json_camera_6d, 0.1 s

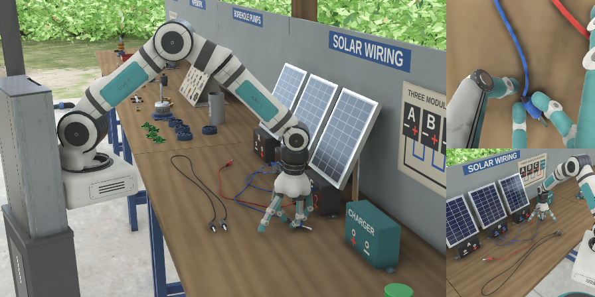R 188 203 1637, -3 94 34, 84 21 -50, 24, tips 0 -17 144, 105 -34 136, 14 17 145, -14 16 145, -105 -34 136. Base. Camera 719, -3 -95 -31
{"arm": {"position": [0.188, 0.203, 1.637], "rotation": [0.538, -0.275, 0.797, 0.843, 0.207, -0.497], "gripper": 0.024, "thumb": [0.000, -0.017, 0.144], "index": [0.105, -0.034, 0.136], "middle": [0.014, 0.017, 0.145], "ring": [-0.014, 0.016, 0.145], "little": [-0.105, -0.034, 0.136]}, "base": [0.000, 0.000, 0.000]}

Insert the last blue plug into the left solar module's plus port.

{"arm": {"position": [0.183, 0.193, 1.632], "rotation": [0.537, -0.274, 0.798, 0.843, 0.207, -0.497], "gripper": 0.022, "thumb": [0.000, -0.017, 0.144], "index": [0.102, -0.033, 0.139], "middle": [0.012, 0.017, 0.145], "ring": [-0.012, 0.016, 0.145], "little": [-0.099, -0.032, 0.140]}, "base": [0.000, 0.000, 0.000]}
